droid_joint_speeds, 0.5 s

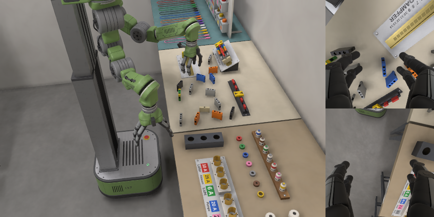R joints 69 -24 83 55 118 151 36, 220 -561 142, 0 0 -100, 98 22 0, 126, tips 18 -74 147, 18 74 147, -18 74 147, -18 -74 147. L joints -28 -6 57 59 123 142 19, 466 0 86, 1 2 -100, 68 74 2, 85, tips 19 50 146, 18 -51 147, -18 -49 147, -18 49 147. Torso joints 747. Base. Camera 256 -1462 1057, 1 76 -65, 99 -8 -7

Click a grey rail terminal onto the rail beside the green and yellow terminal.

[0.00, -0.01, 0.01, 0.01, 0.00, 0.00, 0.00, 0.00, 0.000, 0.000, 0.000, 0.000, 0.000, 0.000, 0.000, 0.000, 0.000, 0.000, 0.000, 0.000, -0.38, 0.61, -0.59, -0.10, 0.14, -0.16, 1.16, 0.34, 0.000, 0.000, 0.000, 0.000, 0.000, 0.000, 0.000, 0.000, 0.000, 0.000, 0.000, 0.000, 0.000, 0.000, 0.000, 0.000]
